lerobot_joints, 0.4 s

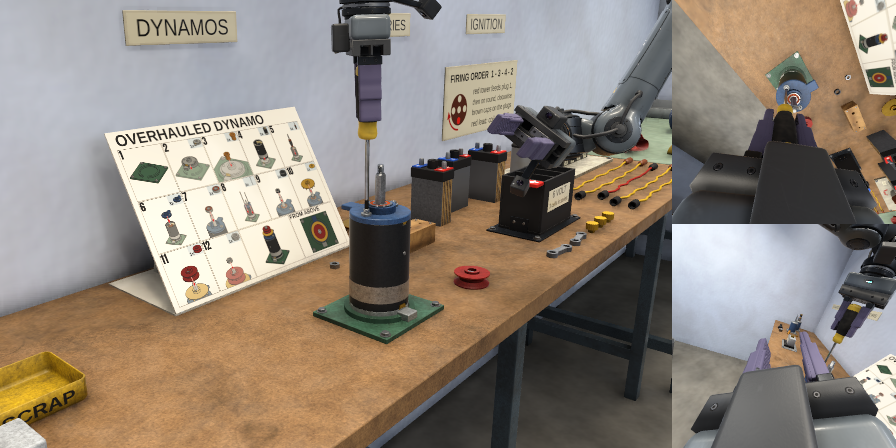R joints 27 6 -102 27 56 63 46, 389 57 276, 11 98 15, 85 -18 50, 44. L joints 24 -3 -10 71 9 -97 37, 557 169 313, -4 0 -100, 58 -81 -3, 30. Torso joints 773. Base. Camera 143 942 427, 49 -82 -30, -86 -52 -1
{"right_j1.pos": 27.1, "right_j2.pos": 5.8, "right_j3.pos": -102.4, "right_j4.pos": 27.4, "right_j5.pos": 55.6, "right_j6.pos": 62.9, "right_j7.pos": 45.6, "right_grip.pos": 47, "left_j1.pos": 24.2, "left_j2.pos": -3.4, "left_j3.pos": -9.8, "left_j4.pos": 70.6, "left_j5.pos": 8.7, "left_j6.pos": -97.3, "left_j7.pos": 37.2, "left_grip.pos": 32, "t1.pos": 773.1, "forward.pos": 0.0, "left.pos": 0.0, "turn_left.pos": 0.0}

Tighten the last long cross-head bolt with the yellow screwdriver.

{"right_j1.pos": 27.1, "right_j2.pos": 5.9, "right_j3.pos": -102.7, "right_j4.pos": 27.6, "right_j5.pos": 55.8, "right_j6.pos": 62.7, "right_j7.pos": 45.8, "right_grip.pos": 47, "left_j1.pos": 23.9, "left_j2.pos": -2.6, "left_j3.pos": -6.5, "left_j4.pos": 70.8, "left_j5.pos": -15.5, "left_j6.pos": -95.9, "left_j7.pos": 4.8, "left_grip.pos": 0, "t1.pos": 772.9, "forward.pos": 0.1, "left.pos": 0.0, "turn_left.pos": 0.0}
